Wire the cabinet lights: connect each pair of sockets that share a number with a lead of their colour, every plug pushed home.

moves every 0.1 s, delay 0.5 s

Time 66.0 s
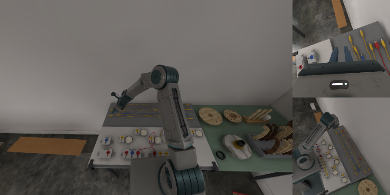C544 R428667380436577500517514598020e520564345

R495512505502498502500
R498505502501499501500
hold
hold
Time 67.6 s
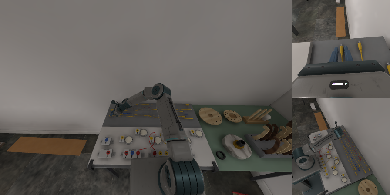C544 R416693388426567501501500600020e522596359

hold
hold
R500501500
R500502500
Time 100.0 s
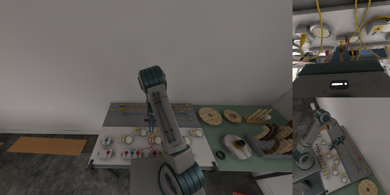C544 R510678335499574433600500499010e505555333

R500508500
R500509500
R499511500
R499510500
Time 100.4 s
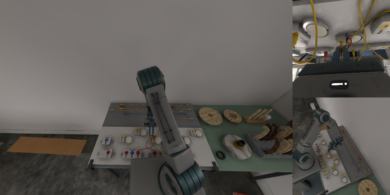C544 R510681331499574433600500499010e504556334

R499510501
hold
hold
hold
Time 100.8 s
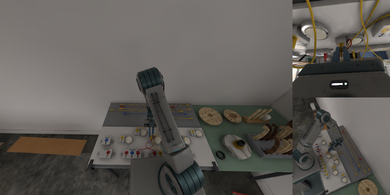C544 R510683332499573432600500499010e503559336

R500504501
R500500501
R500499500
hold
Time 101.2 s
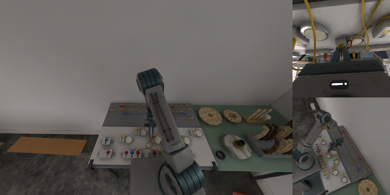C544 R510684332499572431600500499010e503560337

hold
R499499501500500500510
hold
hold
hold
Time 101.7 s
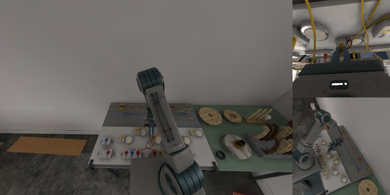C544 R510683331499574433600500499010e504558335

R501499501
R501495505
R501490510
R502483514501501499500
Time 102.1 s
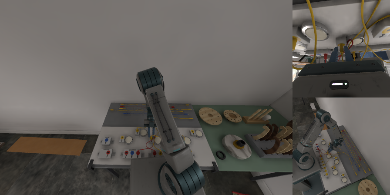C544 R510683332499574433600500499020e504558335

R504478516503503498500
R507473514505505495500
R511472511507508492500
R516474509509510490500
R520478510511511489500
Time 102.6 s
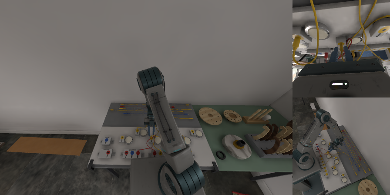C544 R510679335499575433600499498020e505556334

R525483511511511489500
R528489513511511488500e501488484
R531493514511511488500e499492489
R531494515511511488500e500494491
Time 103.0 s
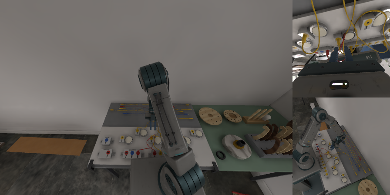C544 R514668341500581441599490487020e507547326

R532494515511511489500e501495493
R533495514511511489500
R533496515511511488500
R533498515511511488500
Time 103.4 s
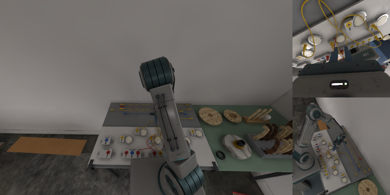C544 R526662346506589455592478469020e508541319

R533498516511511488500
R534498515511511488500
R534499515511511489500
R534500515511511489500
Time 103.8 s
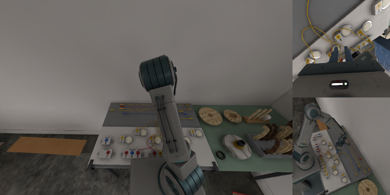C544 R539660352515593468581470450020e508539316

R534500515511512488500
R533501515511512488500
R532502515511511488500
R533502515512511488500
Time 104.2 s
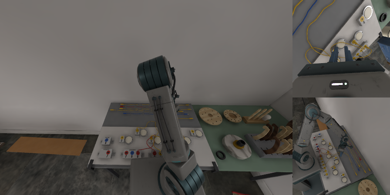C544 R553659359526594479567467433020e507541317

R533503515512511488500
R533505514511511489500
R533508515511511489500
R533512515511511488500
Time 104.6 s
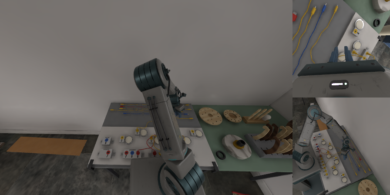C544 R568659365539591488548469418020e503546322

R534516514511512488500
R533519514511511489500
R531522514510510489500
R528524512510510490500
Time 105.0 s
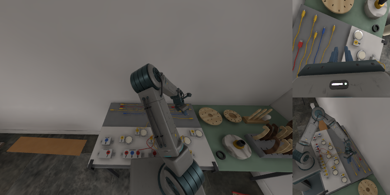C544 R581661371553585496530477407020e499555330

R523527510509509491500
R519527508507507493500
R513523506505505495500
R508516504503503496500
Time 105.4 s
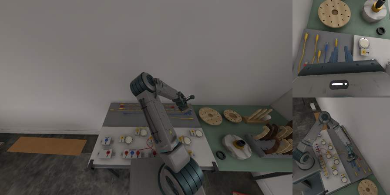C544 R595669377566575499511488401020e496572341

R504508501
hold
hold
R501504500
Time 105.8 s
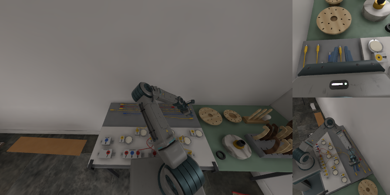C544 R603679381573568499500498400020e496590349

R501510501501499500500
R502516501501497500500
R503519501500497500500
R502520500500497500500
R501518501
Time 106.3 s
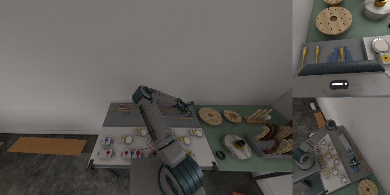C544 R605682381574567499499499400020e495594350

R501513500
R501510500
R500507500
R500504500
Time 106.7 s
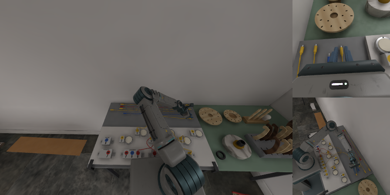C544 R606688382575567501502500400020e497598352

hold
hold
R500502500500499501480
hold
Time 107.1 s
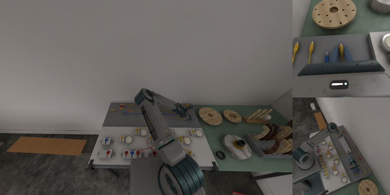C544 R606694382575567502503500400020e498601353

hold
R500502502500500500500
R500499501
R500494501
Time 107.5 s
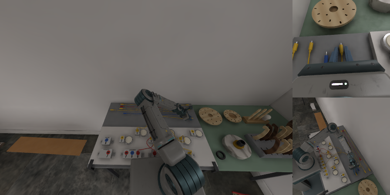C544 R606694381575567502503500400011e498601353

R500484500499499501500
R498473497497497503500
R497465495495495505500
R496460492493493508500
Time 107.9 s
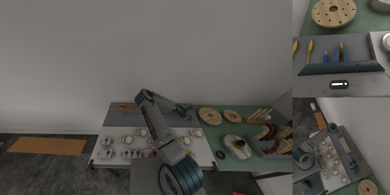C544 R606694382575567503504500400011e498601353

R494459489490490510500
R492461486489489511500
R490467484488489511500
R488474482488489512500
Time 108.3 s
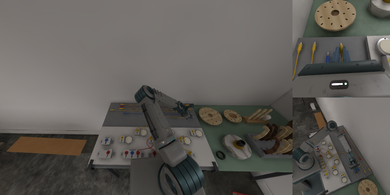C544 R605684381572570503508496400011e500589351

R488478480488488512500
R488480478488488511500
R487483477488489511500
R486487478488489512500
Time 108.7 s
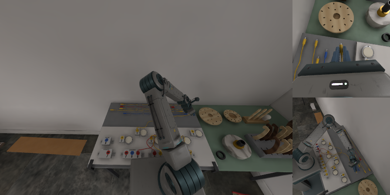C544 R602669375560580501524484404011e509563341

R487491477488489512500
R486495476488489511500
R485498476488488511500
R485500476488488512500
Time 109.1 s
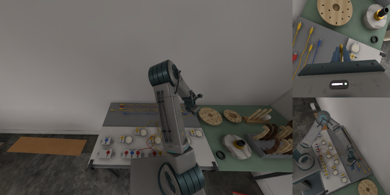C544 R596660366546589495543473414011e519547330

R485500475488489512500
R485501475488489512500
R484502475488489511500
R485503475488489511500
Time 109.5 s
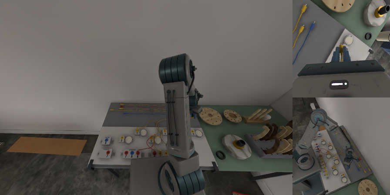C544 R590658356532594486561468428011e526539322

R485503475488489512500
R485503475488489512500
R485505475488489511500
R484507475488489511500
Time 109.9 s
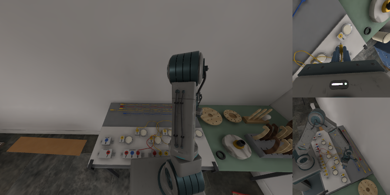C544 R584659346520595474577469445011e532537319

R484509475488489512500
R484512474488488512500
R485515475489489511500
R485517476489489511500
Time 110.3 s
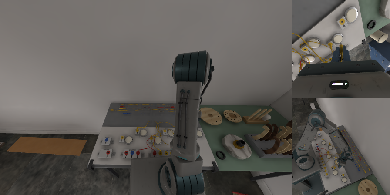C544 R578660335509591460590475463011e535537319

R486519478489490510500
R488521481491491509500
R491519485493493507500
R494515489495495505500
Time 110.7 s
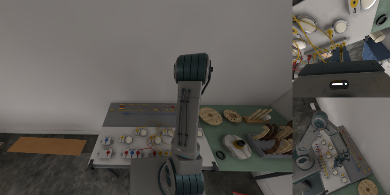C544 R571665325502584446597486482011e537540324

R496509494497497503500
R498504498
hold
hold
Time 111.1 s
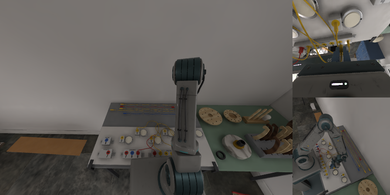C544 R566673316500576435600497496011e538547332

R500501495
R500502489
R500504482
R500506479
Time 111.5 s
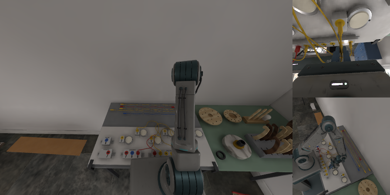C544 R565676315499574433600500499011e539549334

R500507481
R500508487
R499508493
R499507497
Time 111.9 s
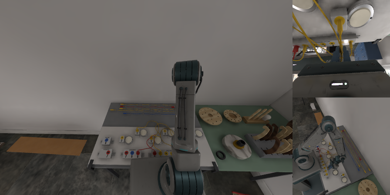C544 R565677311499574433600500499011e539549334

R500507499
R500507500
R500509500
R500510500
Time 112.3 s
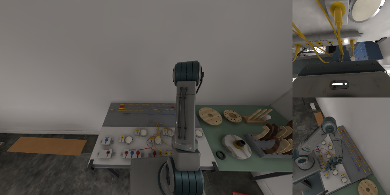C544 R565680305500574433600500499011e540551336

R500510500
R500509501
R500510501
hold
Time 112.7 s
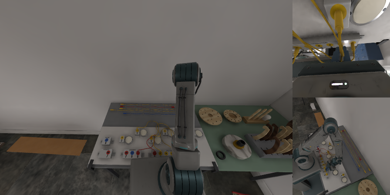C544 R565682304500574433600500499011e541554338

hold
hold
R500504501
R500500501
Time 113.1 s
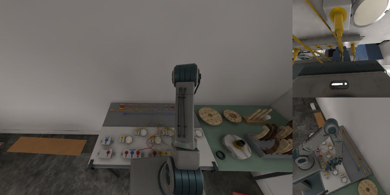C544 R565683304500573432600500499011e541555340

R500499501
hold
hold
R500499501500500501510
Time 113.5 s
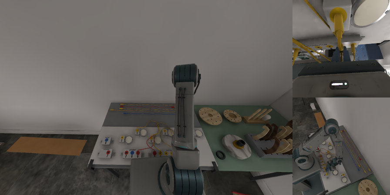C544 R565683304500573432600500499011e541555340

hold
R500499501
R500500501
R500498503
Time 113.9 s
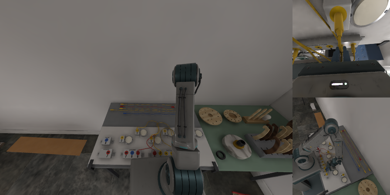C544 R565683304500574433600500499011e541554339

R500493507e493496497
R501486512501501499500e491490492
R501480516501502498500e492484486
R502475517503504496500
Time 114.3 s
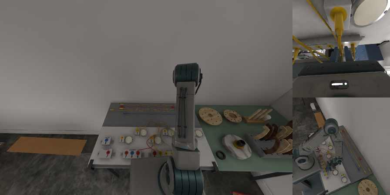C544 R565683305499574433600500499021e542554338

R503472516506506493500
R504472515509508491500
R506476516510510490500
R509481520510512489500
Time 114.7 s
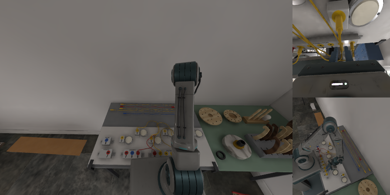C544 R565678309499575434600499498021e539550335

R510487523511512489500
R510491525511511489500
R510493527511511488500
R511494528511511488500
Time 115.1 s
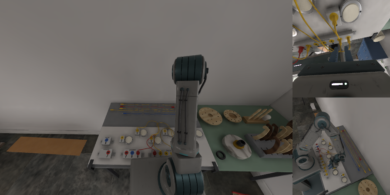C544 R567666316501582443598488486021e536539323

R511495529511511489500
R511496528511511489500
R511497529511512489500
R510497529511511488500
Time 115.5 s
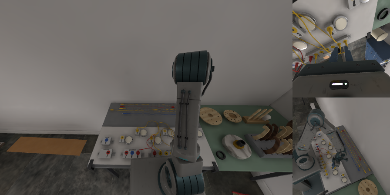C544 R571662327507589456591476467021e533535317

R511497529511511488500
R511498529511511489500
R511499529512511489500
R511500529512511488500
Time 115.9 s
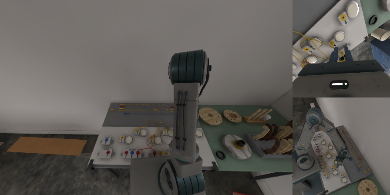C544 R575660339516594469580469448021e530535316

R511501529511511488500
R511502529511511489500e477517517
R511502529511512489500e476519517
R510502528511512488500
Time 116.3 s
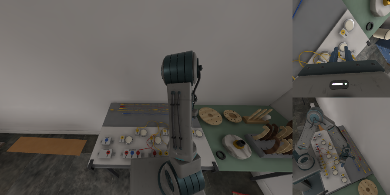C544 R580659351528594480565467431021e524537319

R510503529511511488500
R511506529511511489500
R511510528511511489500
R511514528511511488500
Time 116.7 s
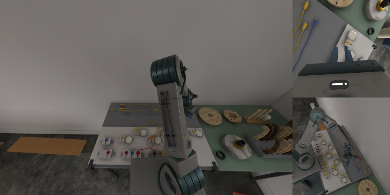C544 R585659363541591490546470417021e515544325

R510517529511511488500
R510520528511511489500
R509523526510510490500
R508526522509509490500
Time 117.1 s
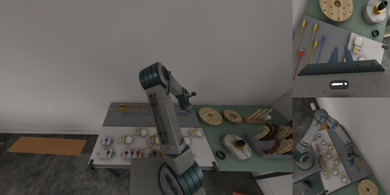C544 R589662375554584496527478406021e506555334

R507529519508508491500
R505526514506506493500
R504520510505504496500
R502512505503502498500
